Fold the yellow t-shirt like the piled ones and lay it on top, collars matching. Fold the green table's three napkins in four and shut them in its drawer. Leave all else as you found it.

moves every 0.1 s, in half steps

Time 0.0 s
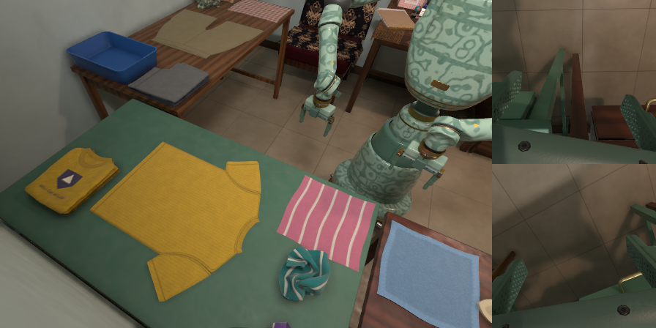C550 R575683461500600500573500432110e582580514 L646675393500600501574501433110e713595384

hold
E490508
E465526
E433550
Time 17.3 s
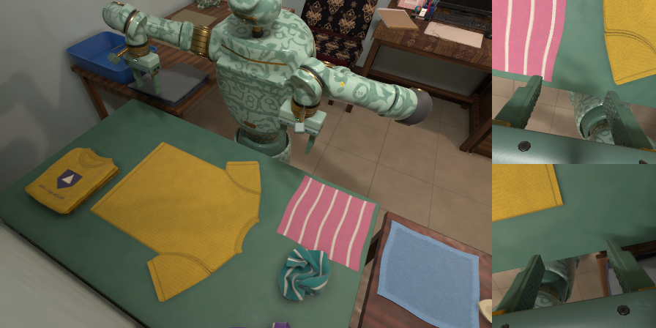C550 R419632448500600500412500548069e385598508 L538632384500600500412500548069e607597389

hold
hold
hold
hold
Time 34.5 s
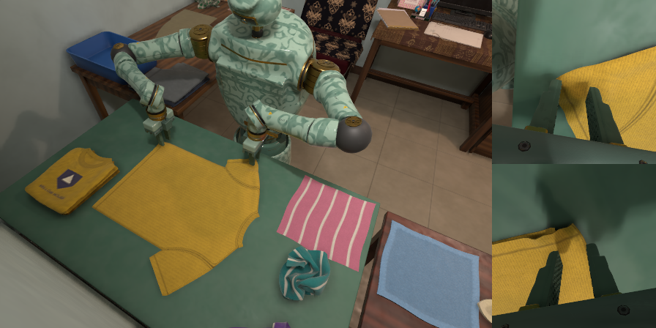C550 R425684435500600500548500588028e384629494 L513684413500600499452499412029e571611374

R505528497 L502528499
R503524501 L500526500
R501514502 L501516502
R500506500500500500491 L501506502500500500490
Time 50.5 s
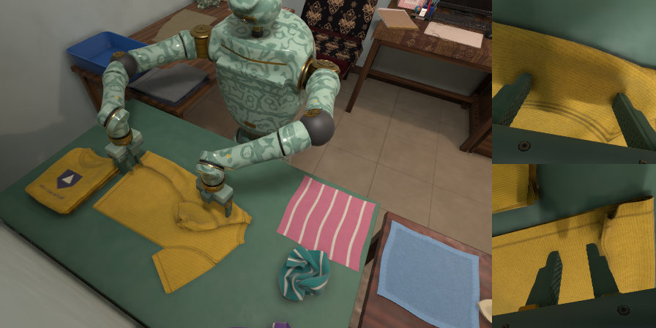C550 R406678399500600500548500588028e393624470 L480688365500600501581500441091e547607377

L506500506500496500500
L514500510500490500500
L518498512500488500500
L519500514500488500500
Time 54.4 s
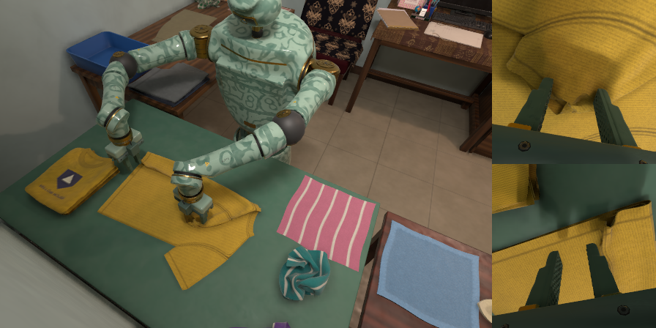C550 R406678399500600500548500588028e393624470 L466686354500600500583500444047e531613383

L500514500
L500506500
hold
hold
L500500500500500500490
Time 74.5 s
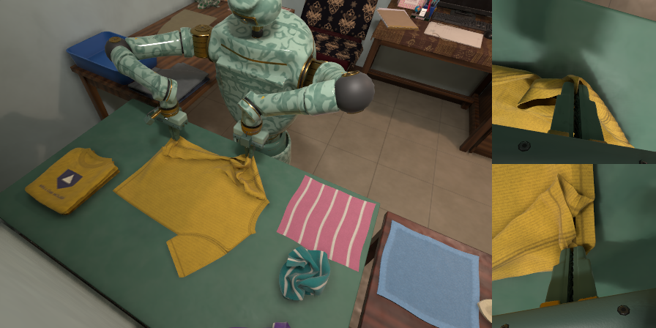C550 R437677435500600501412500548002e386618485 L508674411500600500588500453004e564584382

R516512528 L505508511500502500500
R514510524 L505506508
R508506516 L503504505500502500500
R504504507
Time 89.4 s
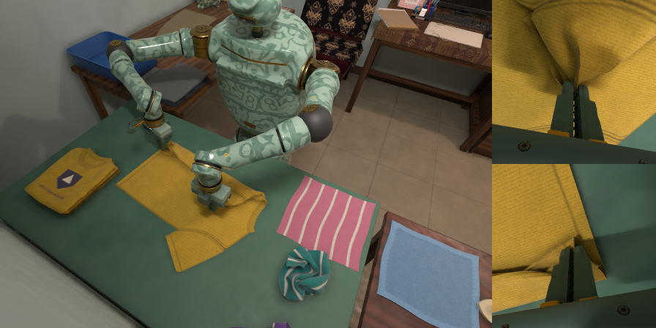C550 R424682425500600501425500566003e386621485 L478682359500600500587500451004e545605378

R480510499500508500500 L490510488
R486510500498506501500 L492508491
L497506495
hold
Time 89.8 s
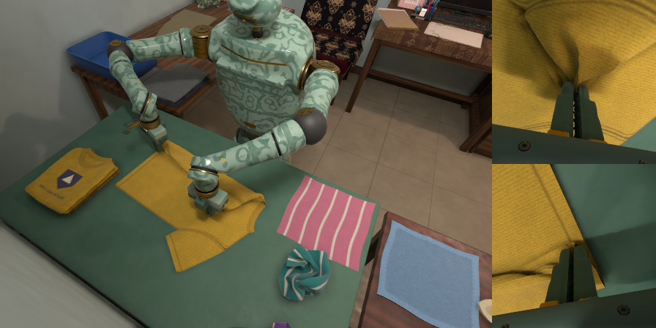C550 R421684425500600500429500570003e385622487 L477684357500600500587500451004e543608378

R501500502500500500500
hold
hold
hold
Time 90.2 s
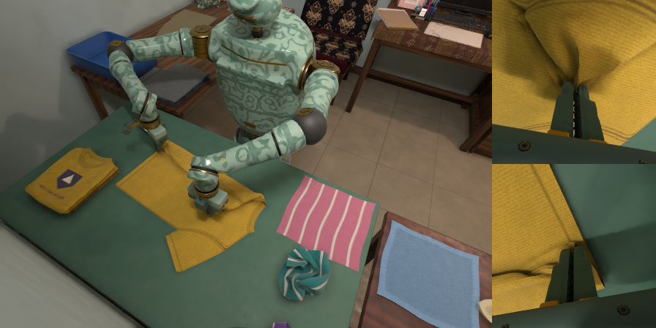C550 R421684425500600500429500570003e385622487 L477684357500600500587500451004e543608378

R503490505 L507482510
R507482510500498500500 L513466520
R510474515 L519456528
R511474517500498500500 L523454535
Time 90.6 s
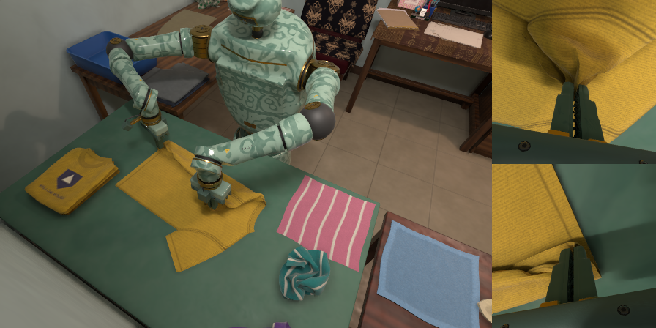C550 R422681427500600500428500569003e385621488 L479678361500600500587500451004e546603378

R510476519500496500500 L528452539
R513476523 L529452543
R515476526 L533450550
R519480528500498500500 L537450557e538450511
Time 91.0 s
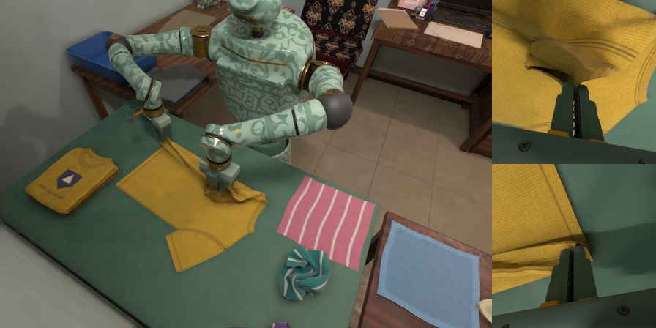C550 R425676432500600500426500568003e384619490 L486667371500600499587500451004e554594379

R521482532 L541454562e542448516
R522484533 L543458565e539456515
R522490533e498494511 L543470565
R521494532 L543480565
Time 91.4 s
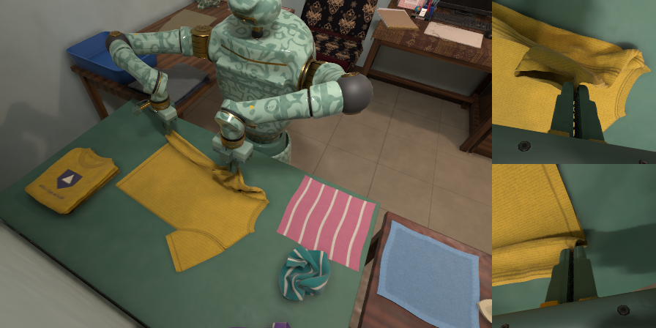C550 R429673439500600500426500567003e383617493 L495660384500600499587500451004e563584382

R519498533 L542492563
R519506533 L541504562
R518510527 L536514555
R516510525 L533518550
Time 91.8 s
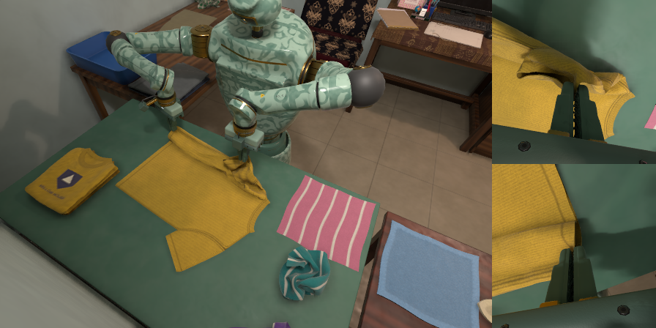C550 R433675445500600500426500567003e383618496 L503661396500600499587500452004e569581384

R513510523 L530520545
R509510518 L523520538
R503504505 L505510511
R497496492 L490496485
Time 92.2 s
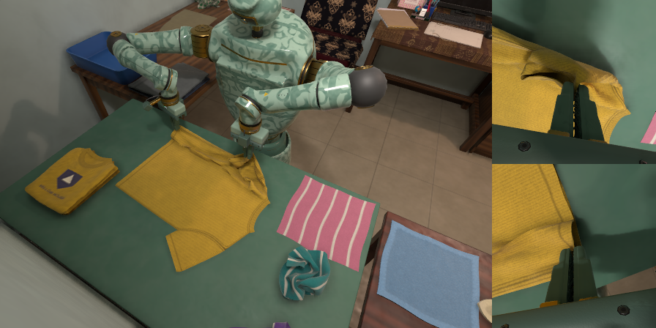C550 R434676447500600500426500567003e383619497 L506664401500600500587500452004e570581384

R492492484 L479490468
R488492482 L475492462
R487494480 L471496457
R487496480 L470498455
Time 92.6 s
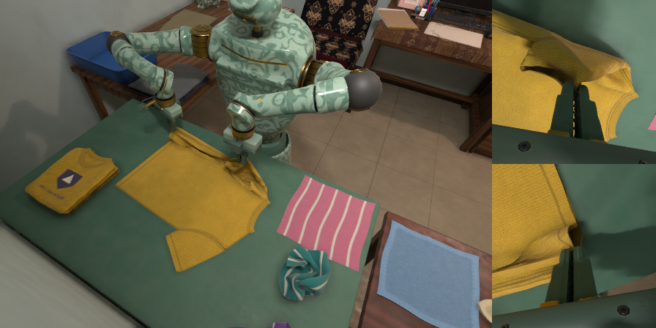C550 R432675443500600500426500567003e383618496 L500663393500600500587500452004e568582383

R486500478 L468506452
R485504477 L467514450500500500500
R485510477 L467526450
R485514477 L468532452
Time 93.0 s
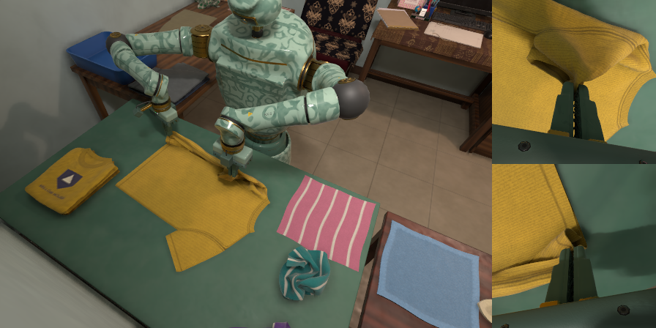C550 R429677438500600500426500567003e383618494 L493667382501600501588500452004e562587380

R486516478 L470536455
R485516481 L473538458
R487518484 L475540462
R491518487 L478538467
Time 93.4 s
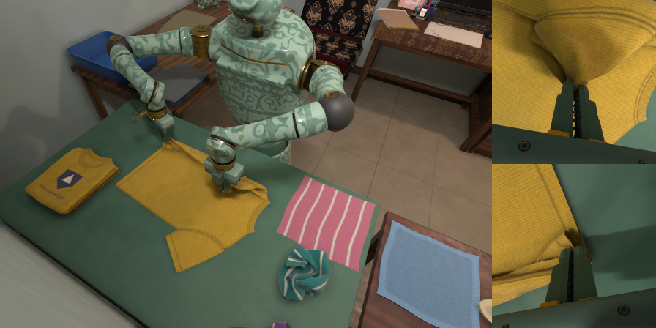C550 R426680434500600500426500567003e384620492 L487675373501600501587500452004e556595378

R492518488 L480538470
R492518488 L484538475
R495518492 L487536480
R496514493 L489530483
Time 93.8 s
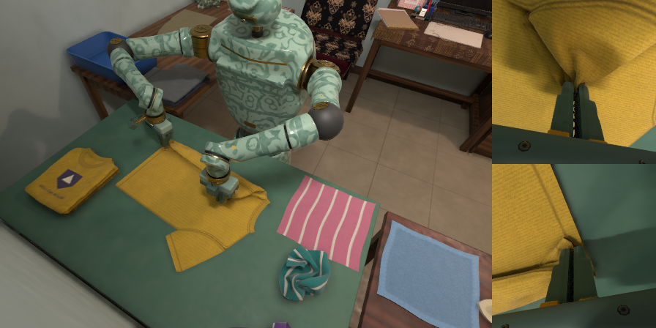C550 R424684432500600500426500567003e384622491 L484683368500600501587500452004e551602377

L495516492
R500502500
hold
L500498500
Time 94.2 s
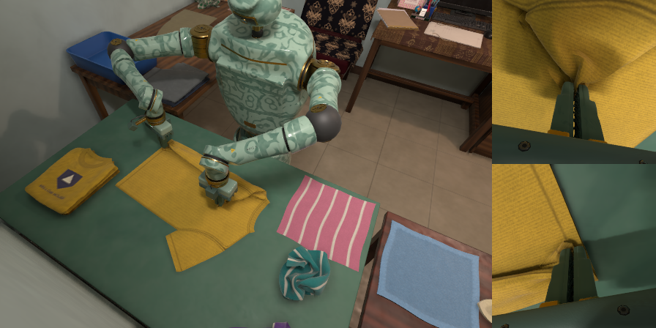C550 R424685431500600500426500567003e384623490 L483685367500600500587500452004e550604377

hold
R500500500 L500502500
R499502498 L499506498
R498506497500500500511 L498508497500500500510
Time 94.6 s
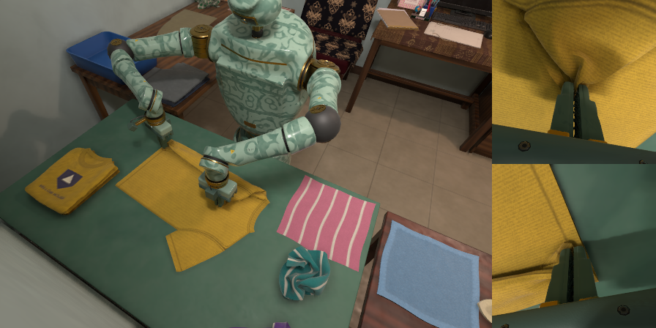C550 R424686431500600500426500567003e384623490 L483686367500600500587500452004e550604377

R498506497 L498506497
R499504498500500500527 L499502498500500500526
L500500500
hold
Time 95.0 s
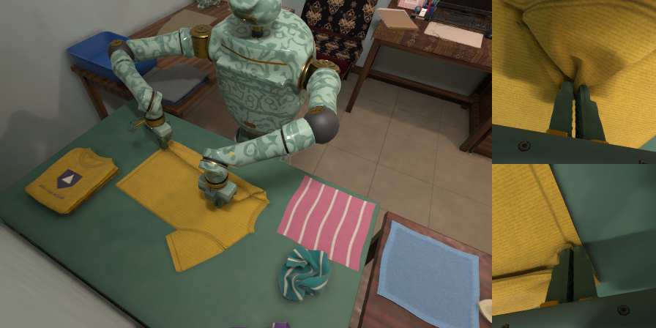C550 R423686431500600500426500567017e384623490 L483687366500600501588500452021e549605377

hold
hold
hold
R503498501500500500506 L501498502500500500506
hold
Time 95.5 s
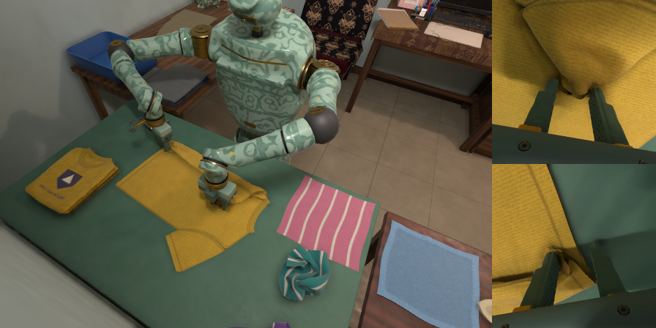C550 R423687431500600500426500567036e384623490 L483687366500600501587500452036e549605377

R500492500 L500492500
R499482498 L499482498
R497468495 L497468495500500500497
R495454492 L497454492
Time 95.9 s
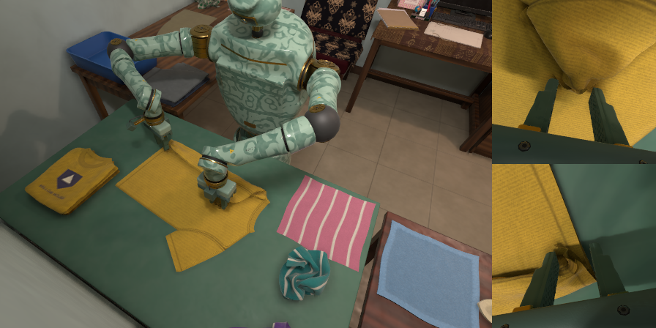C550 R423683430500600500426500567036e384622490 L482683366500600501587500452034e549603377

R495454492 L497454492
R499474496 L498474497
hold
R500500500 L500500500
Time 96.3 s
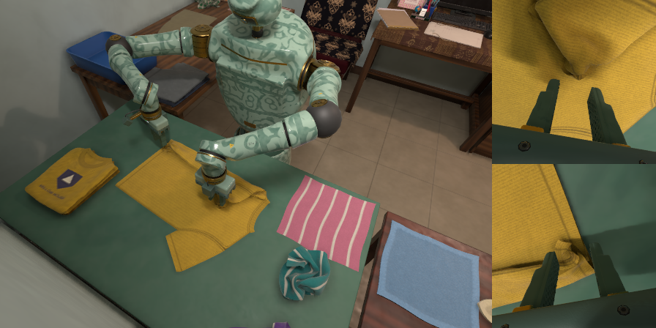C550 R423677429500600500426500567036e384619489 L482677365500600501587500452033e549601378

hold
hold
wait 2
B502501500
B505504500
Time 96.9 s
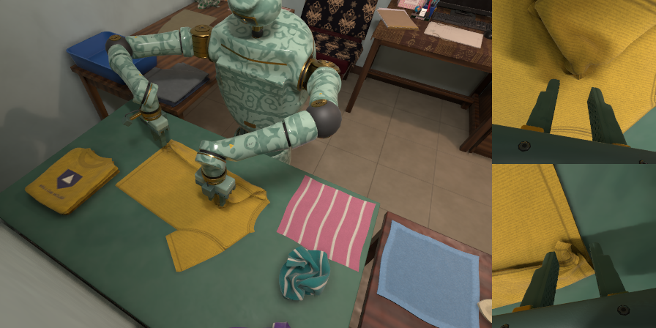C550 R423677429500600500426500567036e384619489 L482677364500600501587500452033e549601378

B508507500
B511510500
B515512499
B517513499
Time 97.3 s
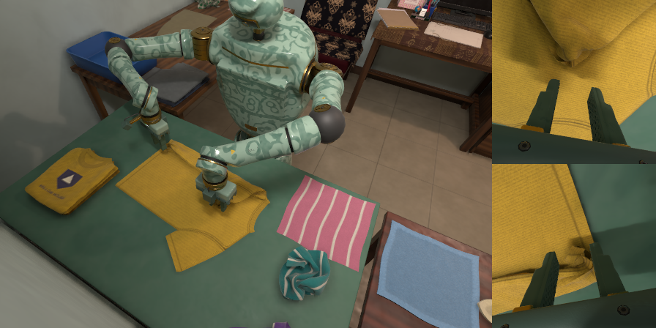C550 R424677423500600500426500567036e386619483 L483677359500600501587500452033e551601372

B518514499
B518515500
B518515500
B517513500
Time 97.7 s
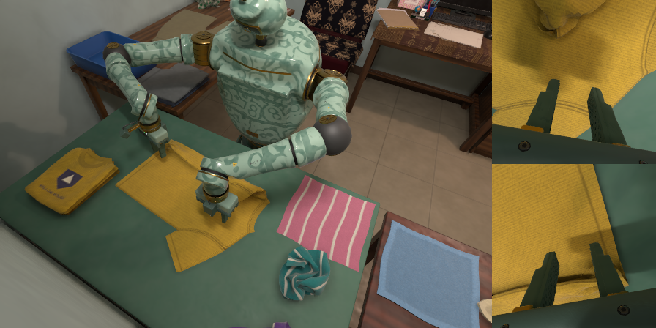C550 R425677413500600500426500567036e387619474 L484677349500600501587500451033e552601362

B515512499
B512510499
B509507500
B506504500
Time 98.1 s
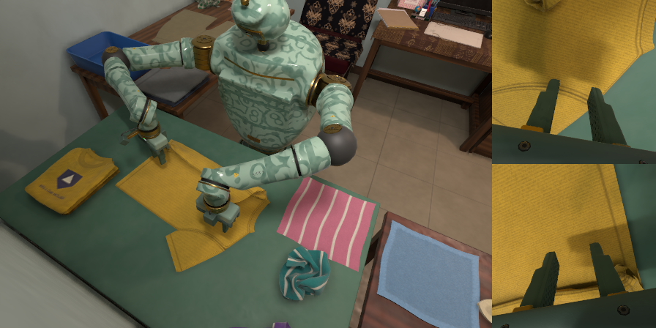C550 R426677407500600500426500568036e388619467 L485678342500600501587500451033e553601355

hold
hold
hold
R488498493500512500497 L492496496500516500500
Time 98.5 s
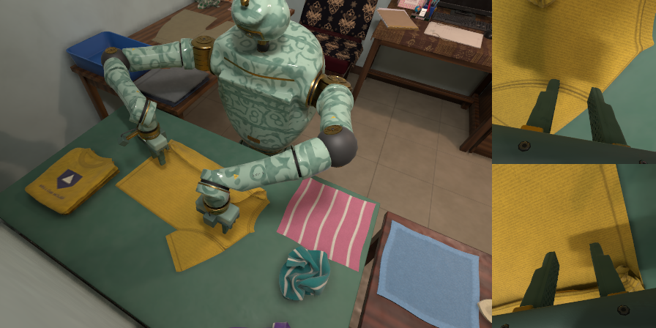C550 R426677406500600500426500568036e388619467 L485677342500600501587500451033e553601355

R477498484500526500500 L485496488500530500500
R472498480500532500500 L481496486500536500500
R473498482500532500500 L484496487500536500500
R475498483500532500500 L482496488498538501500
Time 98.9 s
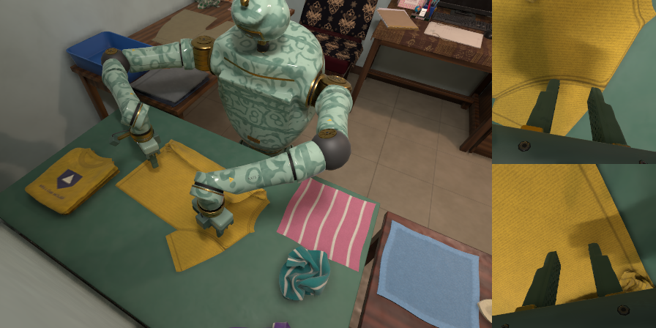C550 R421677402501600500442500581033e389619466 L482677339501600501573500432033e550604355

R475498483498532501500 L482498488498538501500
R475498483498532501500 L483498489500536500500
R476498482500532500497 L483498489500536500500
R476498482500532500500 L483498489498536501500
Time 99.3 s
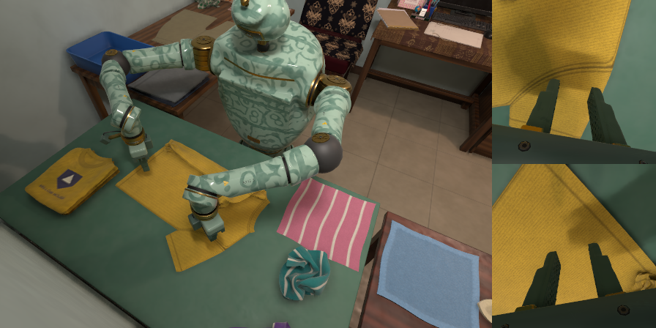C550 R416677398501600500463500593030e389620465 L478676336500600501552500414033e546607355

R476500482499532503500 L484500491498536501500
R477500484499532503500 L484498491500538500500
R478498486500532500500 L484498491500538500500
R478500486500532500500 L484500491500536500500
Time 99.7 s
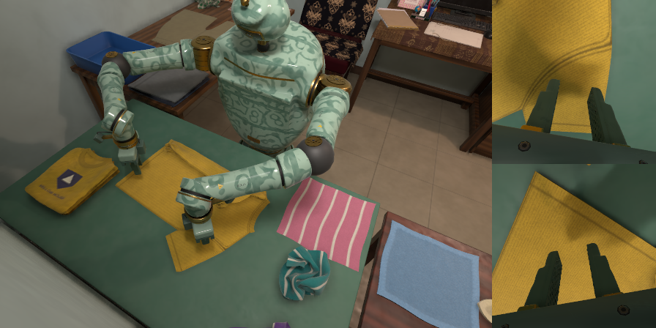C550 R411677395500600500485500599030e390621463 L474676334500600501526501404033e543611356

R480500484500530500500 L486500493498536501500
R480502484498530501500 L486502493500536500500
R478504486498532501500 L487504492500536500500
R478506486500532500500 L486506493500536500500
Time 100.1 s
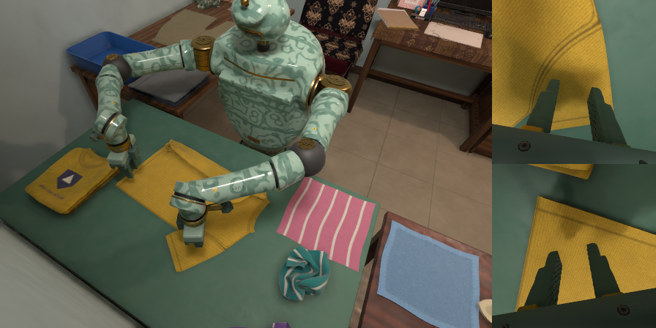C550 R406678391500600500508500600030e390622461 L471677332500600501500501400033e539614357

R480506484500532500500 L487506494498538501500
R481506486500532500500 L487506494498538501500
R482508488500532500500 L487510494500536500500
R482508488498530501500 L487510494500536500500
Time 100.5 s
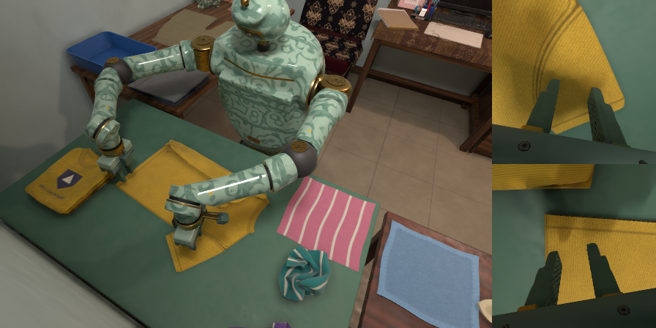C550 R402679388500600500532499595030e391624459 L468679331500600501473500404033e535618359

R482510488498530501500 L486510497500538500500e479508512
R484510487500532500500 L488510496500536500500
R485510488500530500500 L489510495498534501500
R491506494500518500500 L493508497498522501500
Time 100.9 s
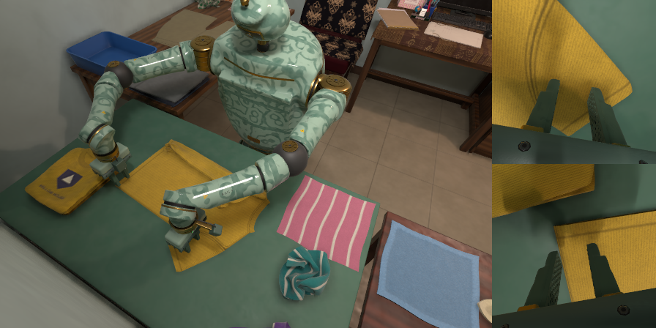C550 R398682385500600500552500585030e392626457 L465681330500600501448501414033e531620361

hold
hold
hold
R500498500
hold
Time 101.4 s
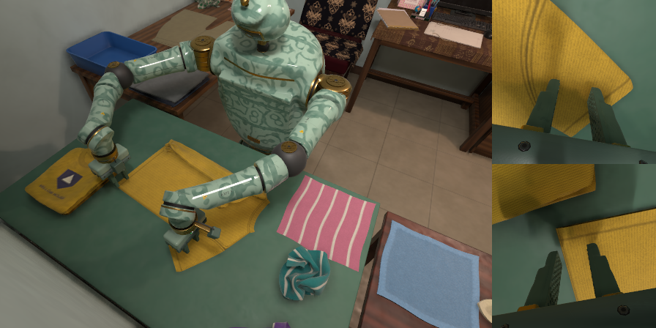C550 R398682385500600500554500584030e392626456 L465682330500600500445500416033e530621362

R501506502 L501506502
R501522502 L502522503
R499534503 L502534503
R499534503 L501534502
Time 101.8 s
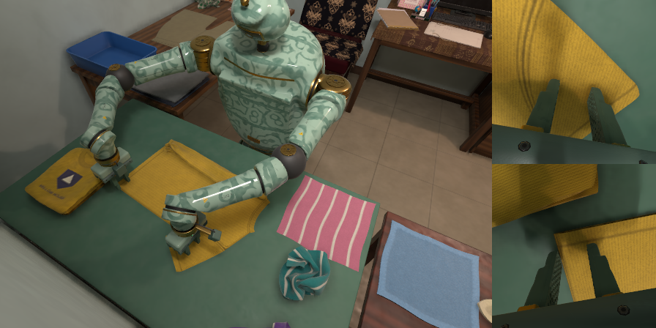C550 R397687385500600500554500584030e393628457 L465687330500600500446500416033e530623362

R501522502 L501524502
L501510502
R502506503500500500493 L502504503500500500494
R502506503 L503504505
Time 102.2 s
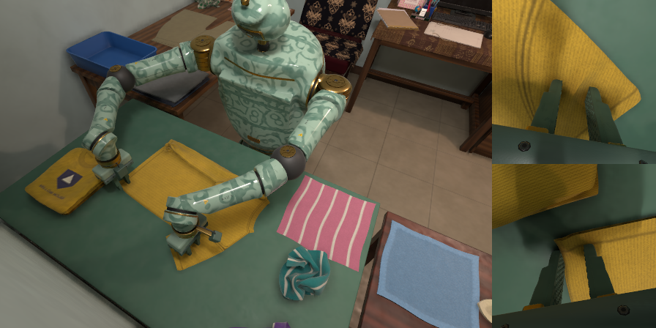C550 R398688386500600500554500584023e393629457 L466689330499600500445500416027e530625362

R502506503498500501495 L503504505502500499493
R503506505 L503504505
R503506505500500500496 L504504507500500500494
R504506507 L506504508
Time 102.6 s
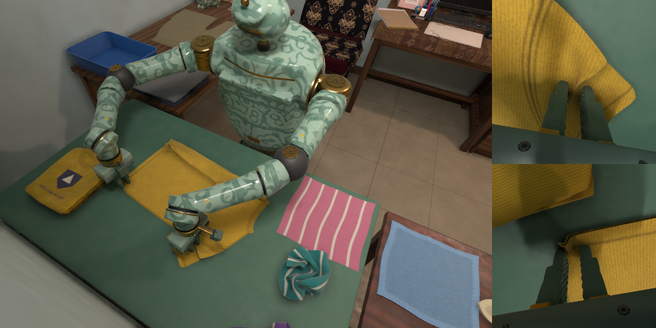C550 R398688386500600500554500584015e392630458 L466689331499600500446500416015e532624361

R503506505500502500495 L504504507500500500495
R503506508 L504504507
R503506508500500500495 L504504507501500497495
R506506508502500499495 L506504508502500499495
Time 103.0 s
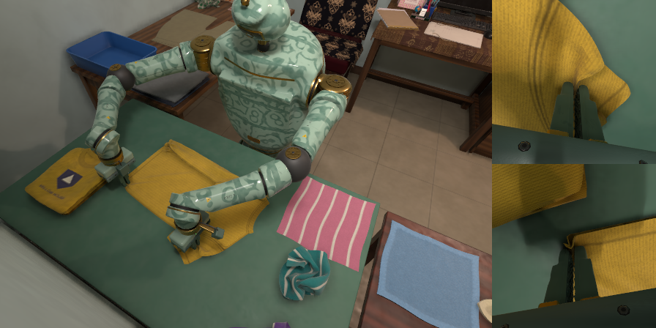C550 R399688387500600499555501584004e392630459 L467689333500600500446500416004e533624360

R504506507 L504504507
L503504505500500500500
hold
R502506503501500502490 L501504502500500500490
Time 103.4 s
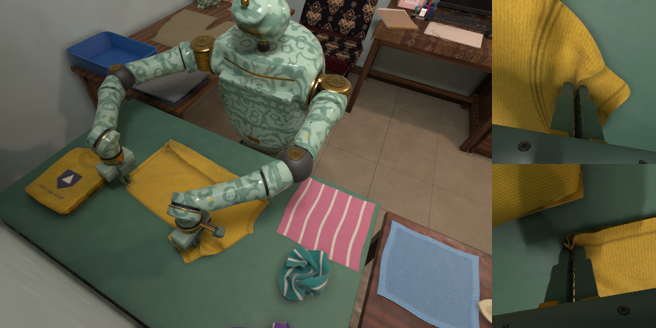C550 R399688388500600500555500584003e392630459 L467689333500600500446500416004e534624359

hold
hold
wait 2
R501498504 L502494503
R503492508500498500500 L504486507
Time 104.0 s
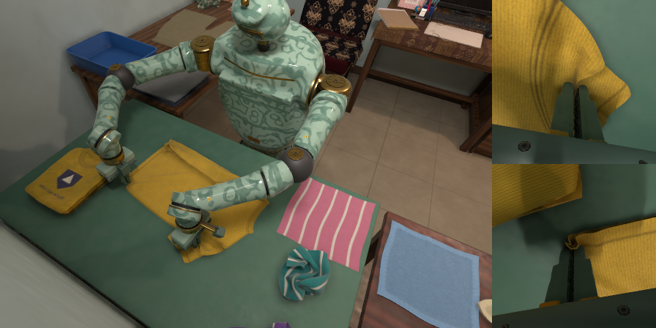C550 R399688388499600500555500584003e392630459 L467689333499600500445500416004e535624359

R506484508498500501500 L507476510
R506478508497500502500 L509470513498500501500
R507476510497500502500 L511470517
R508478512497500502500 L512470518498500501500e522470490
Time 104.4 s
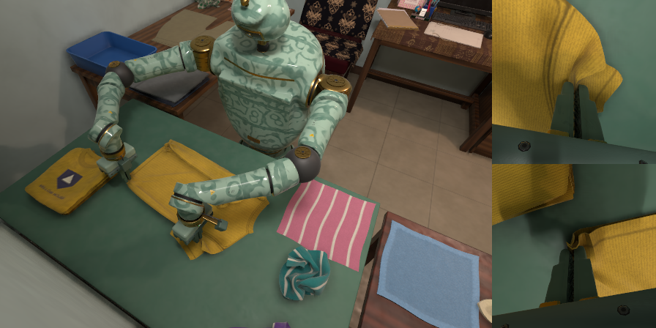C550 R400685390498600498555503584003e391628462 L469683336499600499446499416004e539620357

R509478513497500502500 L513470520498500501500
R510478515494500502500 L515468523497500502500
R511478517494500502500 L519470528497500502500
R512480518493500504500 L520470530497500502500
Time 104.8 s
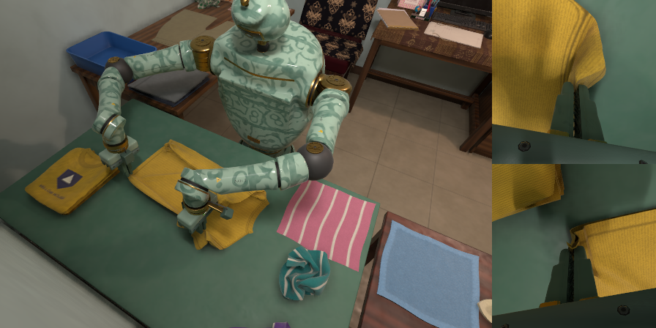C550 R402680393496600494555507584003e389627466 L472677341498600497446496416004e545614355

R513482520493500504500 L521472532497500502500
R514484522493500504500 L522478533497500502500
R515488523493500504500 L523482538497500502500
R517490525492500506500 L523486538497500502500
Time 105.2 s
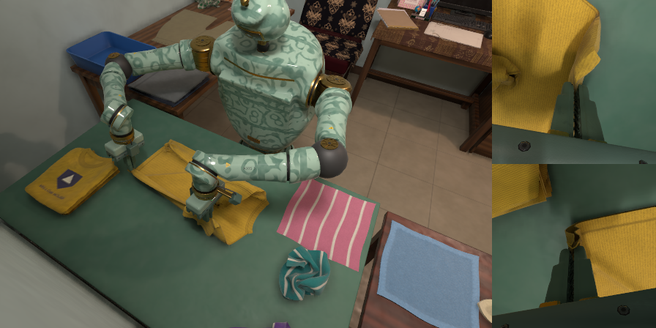C550 R405677397493599489554513583003e388626471 L477672348496600494446492416004e551609353

R514494524492500506500 L524490537497500502500
R515498523492500506500 L525494538497500502500
R515502523493500504500 L524500537497500502500
R514504522493500504500 L523504535497500502500
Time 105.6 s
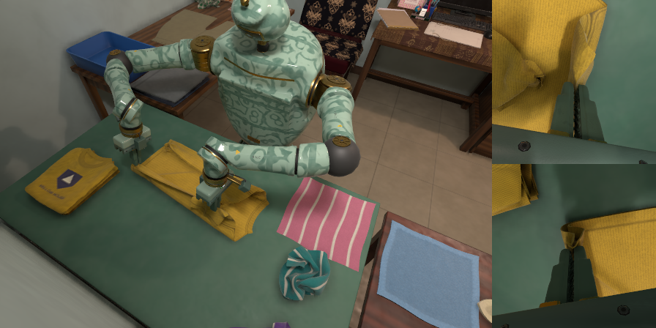C550 R408677402489598483554520582003e387626477 L482671355494599491446489417004e557607353

R513508520493500504500 L520510534497500502500
R513512520493500504500 L520512530497500502500
R512514518493500504500 L519516528497500502500
R511514517495500503500 L517518525497500502500
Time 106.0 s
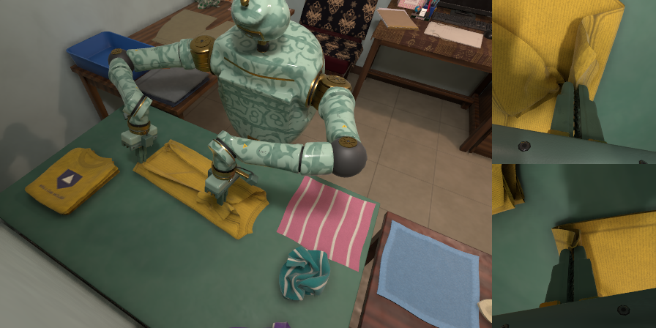C550 R411679406485597478553526581003e387627482 L486674362492599488446486417004e560607352

R510514515497500502500 L514520522
R509514513496498501500e500500514 L512522518498500501500
R507516510497498502500 L511522517498500501500
R506516508497500502500 L510520515
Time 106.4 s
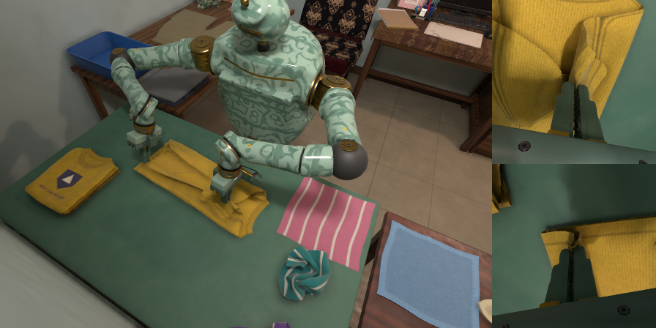C550 R413682408484596476552529580003e386628484 L489678366491599487446484417004e561609352

R504516507497500502500 L507520510498500501500
R504514507 L506518508
R502508503 L503510505
hold
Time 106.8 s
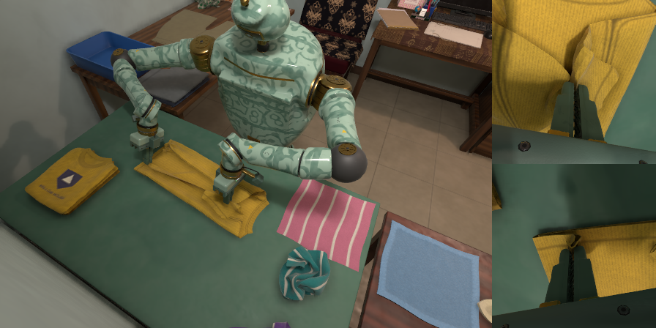C550 R413685409483595474552531580003e387629485 L490682368491599486446483417004e562611351

hold
hold
hold
R502498503498500501511 L500502500498500501510
R503500505500500500519 L501502502500500500520
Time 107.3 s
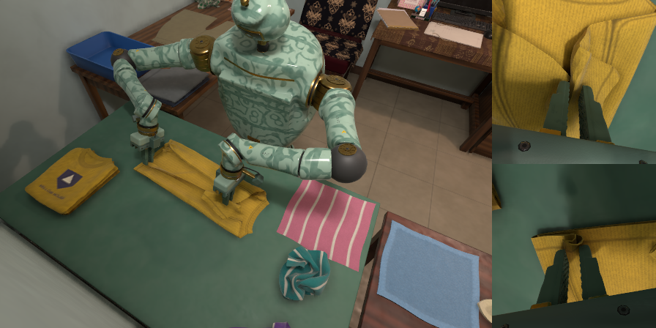C550 R414685410483595474552531580022e387629486 L490683368490599486447483417023e562611351

R504500509505500497500 L503502505503500498500
R508500512512500492500 L503500508507500496500
R510500515517500489500 L504498509508500494500
R512500518520500487500 L507494510510500493500
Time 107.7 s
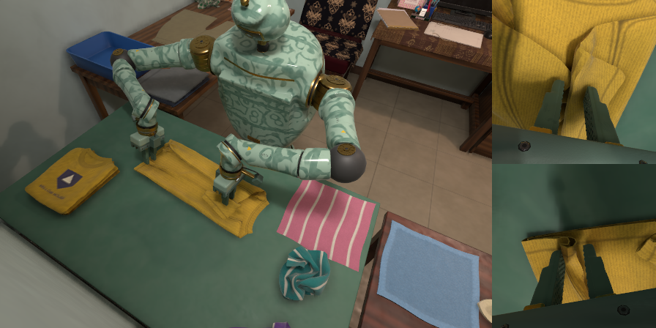C550 R415686412489598483553520582022e387629485 L491682369494599491446489417024e561611351

R514500522522500486500 L508492512512500492500
R515500523522500486500 L508492512512500492503
R514500522519500489500 L507490510510500493500
R514496522516500492500 L506488508508500494500
